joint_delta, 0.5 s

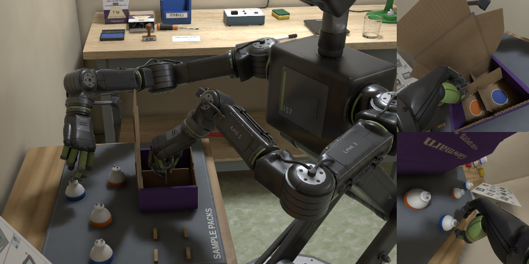R joints 72 37 -52 66 91 -72 -74, 642 -214 87, 42 -3 -91, 6 100 0, 36, tips 15 21 125, 23 73 125, 6 72 125, -10 40 66, -21 39 60. L joints 83 15 -78 108 51 -80 68, 452 -89 92, 2 -11 -99, -90 43 -6, 0, tips 15 -42 124, 24 -54 125, 6 -54 125, -10 -43 56, -22 -42 51. Torso joints 341. Base. Camera 903 769 754, -46 -73 -50, -84 54 0

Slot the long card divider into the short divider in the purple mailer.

R500500500500500500500501t500500500i500500500m500500500r500500500l500500500 L485502490502482509504500t502482493i498508497m499508496r500500500l500500500 B500500500
